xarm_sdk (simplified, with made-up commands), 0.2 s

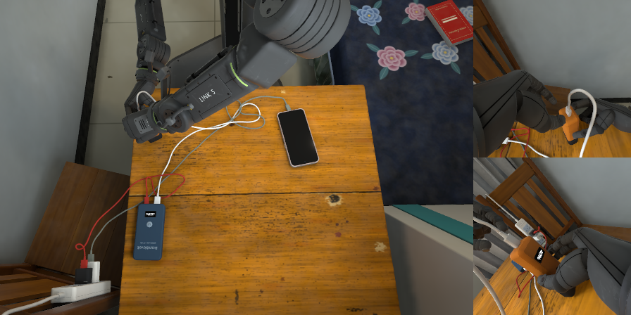R 359 264 724, 8 98 -19, 98 -12 -15, 29, tips 13 18 104, 21 59 105, 5 61 106, -8 37 47, -18 35 43. L 366 292 812, -9 -49 -87, -99 13 4, 12, tips 13 -22 105, 13 -56 106, 5 -37 62, -8 -34 55, -18 -33 50. Base. Camera 364 714 1551, -17 -29 -94, -85 53 0
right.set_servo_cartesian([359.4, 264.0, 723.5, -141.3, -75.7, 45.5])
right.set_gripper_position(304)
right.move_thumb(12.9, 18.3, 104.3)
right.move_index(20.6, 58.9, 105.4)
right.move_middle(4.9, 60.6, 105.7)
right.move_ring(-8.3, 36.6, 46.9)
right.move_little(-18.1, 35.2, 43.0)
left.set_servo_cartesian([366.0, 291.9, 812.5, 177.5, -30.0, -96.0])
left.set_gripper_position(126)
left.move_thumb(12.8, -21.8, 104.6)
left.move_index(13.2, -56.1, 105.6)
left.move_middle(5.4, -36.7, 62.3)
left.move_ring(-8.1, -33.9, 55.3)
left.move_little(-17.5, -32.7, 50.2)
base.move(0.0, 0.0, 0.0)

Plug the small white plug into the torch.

right.set_servo_cartesian([359.4, 264.3, 723.0, -141.0, -75.6, 45.2])
right.set_gripper_position(143)
right.move_thumb(14.9, 42.1, 96.6)
right.move_index(19.2, 48.9, 103.2)
right.move_middle(4.3, 47.1, 101.2)
right.move_ring(-9.1, 35.7, 46.7)
right.move_little(-17.8, 35.2, 43.3)
left.set_servo_cartesian([365.5, 289.5, 811.6, 177.5, -30.0, -96.0])
left.set_gripper_position(121)
left.move_thumb(12.9, -21.8, 104.7)
left.move_index(13.1, -56.3, 105.7)
left.move_middle(5.3, -36.8, 62.3)
left.move_ring(-8.9, -33.5, 55.1)
left.move_little(-17.2, -32.7, 50.1)
